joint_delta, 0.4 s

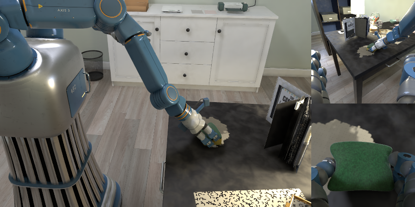R joints -27 97 -53 77 152 32 -37, 669 -105 788, 70 13 -70, 27 -96 9, 71, tips 0 -48 116, 16 45 117, -14 46 117. L joints 49 41 -2 142 -81 -74 74, 373 215 1011, 81 -57 -13, -57 -82 8, 115, tips 0 72 116, 15 -71 117, -15 -71 117. Torso joints 254. Camera 545 -844 1357, -7 85 -53, 100 8 0

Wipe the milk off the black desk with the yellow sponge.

R563498523388412437545485t500504500i499498500m499496500 L499500500499501501501500
